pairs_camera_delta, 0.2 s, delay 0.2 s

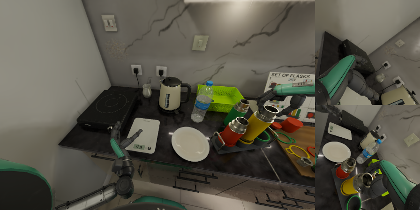R 452 20 421, 1 74 67, -71 -47 53, 40, tips 15 19 125, 24 73 126, 6 74 126, -10 43 56, -22 42 51. L -133 105 487, 34 -63 69, 94 23 -26, 96, tips 15 12 123, 22 -105 124, 4 -106 125, -13 -107 121, -28 -105 102. Base. Head 10 40. Camera 553, -1 -74 -67

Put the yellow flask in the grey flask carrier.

R: position x=+0 y=+15 z=+14 grip=-15 thumb thumb_x=+1 thumb_y=+21 thumb_z=-4 index index_x=-1 index_y=-11 index_z=-2 middle middle_x=+0 middle_y=-11 middle_z=-3 ring ring_x=-1 ring_y=+0 ring_z=+0 little little_x=+0 little_y=+0 little_z=+0 | L: position x=+0 y=+0 z=+0 thumb thumb_x=+0 thumb_y=+1 thumb_z=+0 index index_x=+0 index_y=+0 index_z=+0 middle middle_x=+0 middle_y=+0 middle_z=+0 little little_x=+0 little_y=+0 little_z=+0 | base forward=+0 left=+0 turn_left=+0.0
